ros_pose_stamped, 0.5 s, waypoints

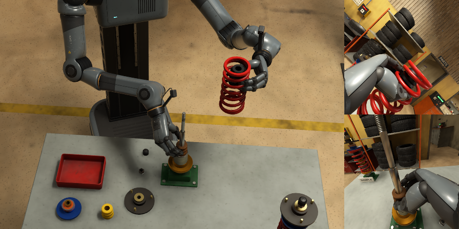R 656 38 186, 36 60 -71, 86 -51 0, 38, tips 17 21 124, 26 76 125, 6 74 125, -13 40 67. L 703 198 534, 24 -97 0, -97 -24 -10, 37, tips 19 -11 124, 25 -66 124, 6 -62 125, -14 -43 56. Base. Camera 1735 -347 1725, -61 20 -77, 27 96 3
right_pose: {position: {x: 0.6563, y: 0.0379, z: 0.1864}, orientation: {x: -0.804, y: -0.457, z: -0.330, w: 0.188}}
right_gripper: {position: 0.0377}
right_thumb: {thumb_x: 0.0167, thumb_y: 0.0206, thumb_z: 0.1240}
right_index: {index_x: 0.0262, index_y: 0.0760, index_z: 0.1248}
right_middle: {middle_x: 0.0056, middle_y: 0.0736, middle_z: 0.1253}
right_ring: {ring_x: -0.0131, ring_y: 0.0399, ring_z: 0.0668}
left_pose: {position: {x: 0.7033, y: 0.1978, z: 0.5336}, orientation: {x: 0.534, y: -0.463, z: 0.579, w: 0.407}}
left_gripper: {position: 0.0367}
left_thumb: {thumb_x: 0.0195, thumb_y: -0.0111, thumb_z: 0.1238}
left_index: {index_x: 0.0253, index_y: -0.0662, index_z: 0.1239}
left_middle: {middle_x: 0.0056, middle_y: -0.0624, middle_z: 0.1248}
left_ring: {ring_x: -0.0136, ring_y: -0.0430, ring_z: 0.0562}
base: {forward: 0.0000, left: 0.0000, turn_left: 0.000}

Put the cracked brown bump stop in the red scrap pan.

right_pose: {position: {x: 0.6551, y: 0.0379, z: 0.2174}, orientation: {x: -0.804, y: -0.460, z: -0.327, w: 0.189}}
right_gripper: {position: 0.0191}
right_thumb: {thumb_x: 0.0189, thumb_y: 0.0406, thumb_z: 0.1186}
right_index: {index_x: 0.0250, index_y: 0.0637, index_z: 0.1225}
right_middle: {middle_x: 0.0056, middle_y: 0.0590, middle_z: 0.1207}
right_ring: {ring_x: -0.0131, ring_y: 0.0399, ring_z: 0.0620}
left_pose: {position: {x: 0.7017, y: 0.1974, z: 0.5362}, orientation: {x: 0.534, y: -0.462, z: 0.579, w: 0.407}}
left_gripper: {position: 0.0220}
left_thumb: {thumb_x: 0.0217, thumb_y: -0.0495, thumb_z: 0.1157}
left_index: {index_x: 0.0253, index_y: -0.0556, index_z: 0.1211}
left_middle: {middle_x: 0.0056, middle_y: -0.0342, middle_z: 0.1075}
left_ring: {ring_x: -0.0135, ring_y: -0.0429, ring_z: 0.0570}
base: {forward: 0.0001, left: 0.0000, turn_left: 0.001}
